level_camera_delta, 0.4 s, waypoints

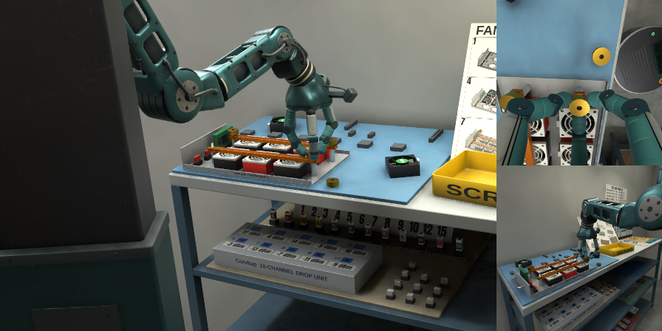R 81 493 1385, 0 100 -1, -86 0 -50, 23, tips 0 -20 152, 17 10 152, -17 10 153. Base. Camera 1444, -4 35 94, 99 11 0

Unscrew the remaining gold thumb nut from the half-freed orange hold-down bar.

R499500500500590501507t500497499i503501499m497502499 B500500500
